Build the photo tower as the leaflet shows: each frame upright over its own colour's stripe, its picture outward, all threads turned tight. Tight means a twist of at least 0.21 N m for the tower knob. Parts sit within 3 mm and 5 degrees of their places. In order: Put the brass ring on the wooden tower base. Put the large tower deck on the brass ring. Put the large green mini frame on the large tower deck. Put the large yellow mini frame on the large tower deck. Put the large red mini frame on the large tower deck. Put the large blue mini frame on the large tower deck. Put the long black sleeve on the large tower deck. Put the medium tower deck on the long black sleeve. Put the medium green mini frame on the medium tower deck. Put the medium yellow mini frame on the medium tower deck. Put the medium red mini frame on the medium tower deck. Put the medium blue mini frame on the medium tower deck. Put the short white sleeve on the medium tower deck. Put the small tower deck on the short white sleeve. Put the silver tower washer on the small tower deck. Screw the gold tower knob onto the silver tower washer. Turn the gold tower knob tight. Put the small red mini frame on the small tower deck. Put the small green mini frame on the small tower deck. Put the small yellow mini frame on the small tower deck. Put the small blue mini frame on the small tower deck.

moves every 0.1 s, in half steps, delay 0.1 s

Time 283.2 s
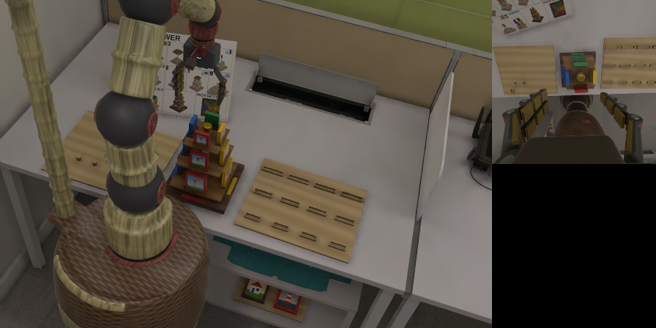C547 R494766558499600500596501471110e470640473

done
